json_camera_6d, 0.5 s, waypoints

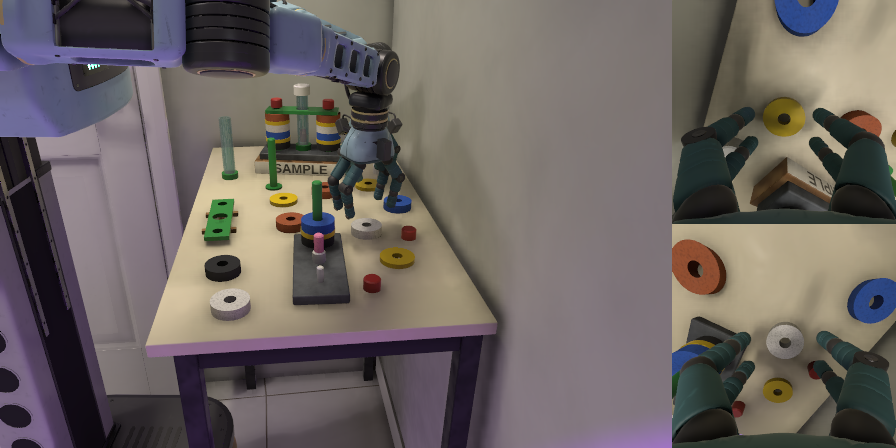R 50 -39 909, -2 89 46, 85 -23 48, 68, tips 18 -42 131, 19 42 131, -19 42 131, -19 -42 131. L 69 -115 1109, 0 90 44, -84 24 -49, 59, tips 18 38 131, 19 -38 131, -19 -38 131, -19 37 131. Base. Camera 424, 0 -90 -44
{"right": {"position": [0.050, -0.039, 0.909], "rotation": [-0.534, -0.400, 0.745, 0.845, -0.226, 0.484], "gripper": 0.068, "thumb": [0.018, -0.042, 0.131], "index": [0.019, 0.042, 0.131], "middle": [-0.019, 0.042, 0.131], "ring": [-0.019, -0.042, 0.131]}, "left": {"position": [0.069, -0.115, 1.109], "rotation": [0.546, 0.369, -0.752, -0.838, 0.243, -0.489], "gripper": 0.059, "thumb": [0.018, 0.038, 0.131], "index": [0.019, -0.038, 0.131], "middle": [-0.019, -0.038, 0.131], "ring": [-0.019, 0.037, 0.131]}, "base": [0.000, 0.000, 0.000]}

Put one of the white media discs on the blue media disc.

{"right": {"position": [0.054, -0.024, 0.913], "rotation": [-0.546, -0.369, 0.752, 0.838, -0.238, 0.491], "gripper": 0.068, "thumb": [0.018, -0.042, 0.131], "index": [0.019, 0.042, 0.131], "middle": [-0.019, 0.042, 0.131], "ring": [-0.019, -0.042, 0.131]}, "left": {"position": [0.069, -0.115, 1.109], "rotation": [0.546, 0.368, -0.753, -0.838, 0.242, -0.489], "gripper": 0.059, "thumb": [0.018, 0.037, 0.131], "index": [0.019, -0.038, 0.131], "middle": [-0.019, -0.038, 0.131], "ring": [-0.019, 0.037, 0.130]}, "base": [0.000, 0.000, 0.000]}
